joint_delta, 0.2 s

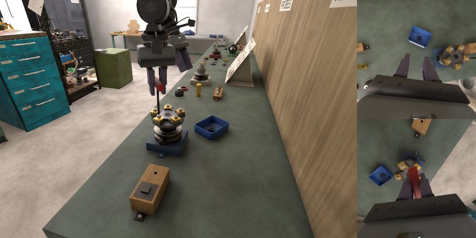R joints 87 -6 -121 97 -60 -7 67, 324 57 227, 0 0 -100, -82 -58 0, 21. L joints 68 79 -119 129 -12 -38 -92, 350 295 237, 48 -15 -87, -31 -95 0, 36. Torso joints 650. Base. Camera 526 -423 424, -24 84 -50, 96 28 1

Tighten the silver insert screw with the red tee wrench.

R529488480512525519256479 L506506503508488499506500 T495 B500500500
